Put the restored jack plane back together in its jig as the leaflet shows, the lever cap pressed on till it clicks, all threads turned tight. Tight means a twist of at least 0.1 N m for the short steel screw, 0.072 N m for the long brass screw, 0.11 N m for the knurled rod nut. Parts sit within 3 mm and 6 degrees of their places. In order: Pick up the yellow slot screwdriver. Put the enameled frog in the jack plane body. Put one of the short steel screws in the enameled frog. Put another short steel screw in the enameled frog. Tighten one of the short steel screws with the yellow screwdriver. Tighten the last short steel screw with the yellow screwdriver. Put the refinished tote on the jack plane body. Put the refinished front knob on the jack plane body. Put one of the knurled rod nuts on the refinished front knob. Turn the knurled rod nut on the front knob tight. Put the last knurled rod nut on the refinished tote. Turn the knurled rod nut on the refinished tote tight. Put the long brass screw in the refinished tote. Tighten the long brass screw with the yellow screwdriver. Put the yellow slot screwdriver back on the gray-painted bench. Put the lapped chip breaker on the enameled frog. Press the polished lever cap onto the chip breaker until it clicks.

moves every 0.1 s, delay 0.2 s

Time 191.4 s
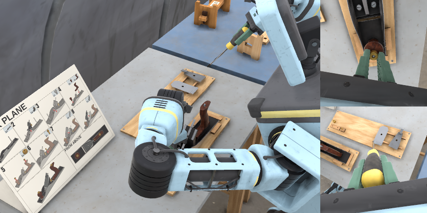C539 R571694583435576497496500600029e676682602 L507736476501600501555501417016e496670400

L500500500501556500500e500502499
L500500500501559500500
L500500500501558500500
L500500500500558500500e499503500
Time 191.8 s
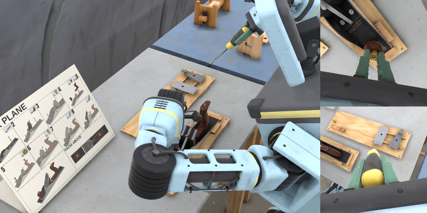C539 R571694583435576497496500600029e676683602 L507736476500600501494501400016e496671400

L500500500500558500500
L500500501501558500510
L500500501501541500500e500502499
L500500500500517500500
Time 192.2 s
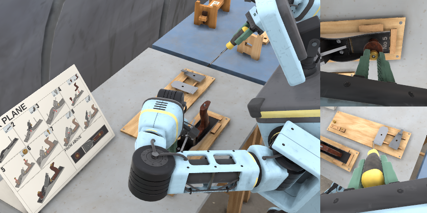C539 R571693583435576497496500600029e676682602 L507736476501600501419501441016e495673400

hold
L500499500500499500500
L500499500500484500500
L500500500500464500500
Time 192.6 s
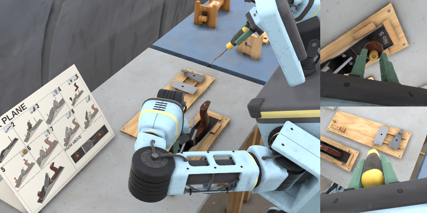C539 R571694583435576497496500600029e676682602 L507736476501600501403501475026e495673400

L500500500500452500500e501496500
L500500500499449500500
L500500500499449500500
L500501500500449500500e501496501
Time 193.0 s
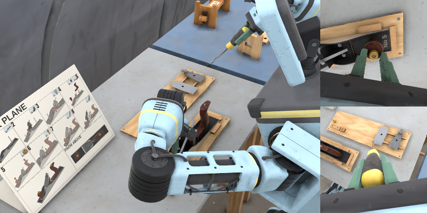C539 R571694583435576497496500600029e676682602 L506736476501600502424501435026e495673400

L500500500500449500500
L500499500500450500500
L500500500500450500500e501496500
L500500499500449499500
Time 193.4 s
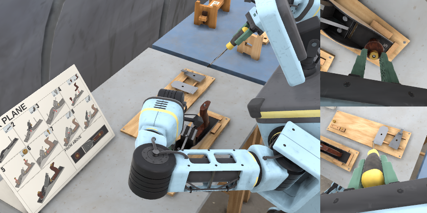C539 R571694583435576497496500600029e676682602 L507736476500600501492501400026e495671400

L500500500500450499500
L500499500499450500500e501494502
L500500500499465500500
L500500500500485500500
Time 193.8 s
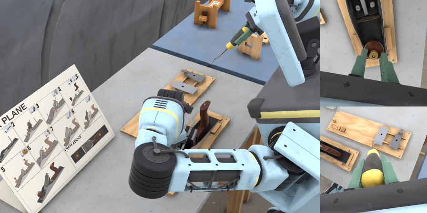C539 R571694583435576497496500600029e676683602 L506736476501600502563501422026e496670400

hold
hold
L500500500500501500483
hold
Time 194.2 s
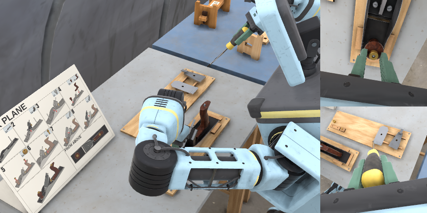C539 R571694583435576497496500600029e676682602 L507736476501600501585500447026e496669401

L500500500500500500500
hold
hold
hold
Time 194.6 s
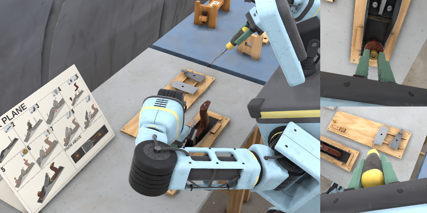C539 R571694583435576497496500600029e676682602 L507736476501600501584500446017e496669401

L500500500500507500500
L500500500500528500500
L500500500501546500500
L500500500501553500500e500502500
L500500500501551500500
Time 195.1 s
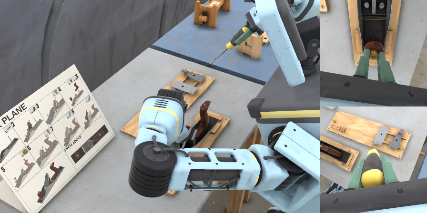C539 R571694583435576497496500600029e676682602 L507736476501600501565500424017e496670401

L500500500500541500500
L500500500500531500500
L500500500501528500500e500501499
L500500500501528500500
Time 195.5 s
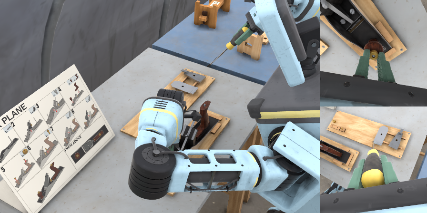C539 R571694583435576497496500600029e676683602 L507736476501600501503501400017e495671400

L500500500500527500500
L500500500500523500500
L500500500500514500500
hold
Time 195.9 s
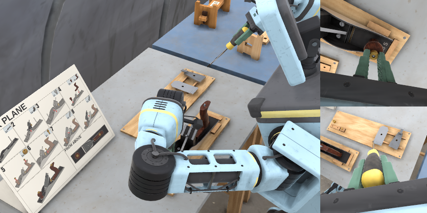C539 R571694583435576497496500600029e676682602 L507736476501600501463501407017e495672400

hold
L500500500501514501500e501497500
L500500500501525501500
L500500500500518500500
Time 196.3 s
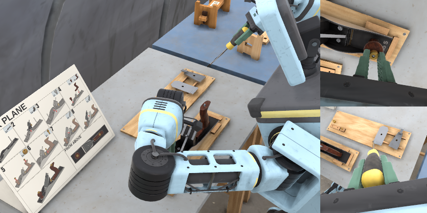C539 R571694583435576497496500600029e676682602 L506736476501600501453501412017e495672400

hold
L500500500500501500500
hold
L500500500500503500500
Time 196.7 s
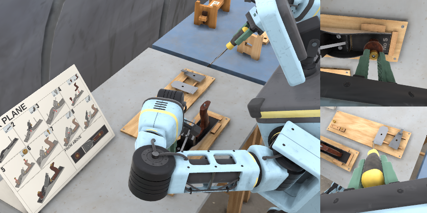C539 R571694583435576497496500600029e676682602 L506736476501600501435501424017e495672400

L500500500500514500500
L500500500500523500500
L500500500500517500500
L500500500500506500500
